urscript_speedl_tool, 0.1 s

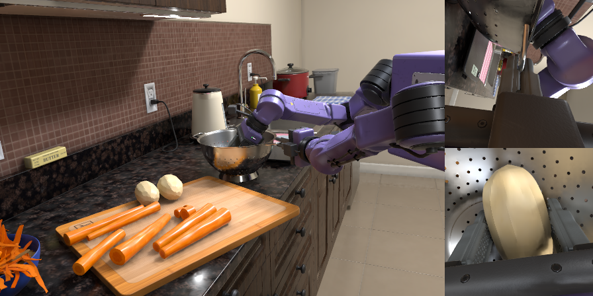R 5 349 1149, -62 78 14, -8 -23 97, 65. L 153 280 1048, -39 5 92, -6 -100 3, 6. Camera 402, -2 27 96, 100 6 0

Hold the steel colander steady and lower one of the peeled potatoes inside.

speedl(in_tool([0.000, 0.000, 0.000, 0.00, 0.00, 0.00]), a=5) # right
rq_move(38) # right
speedl(in_tool([0.000, 0.000, 0.000, 0.00, 0.00, 0.00]), a=5) # left
rq_move(241) # left
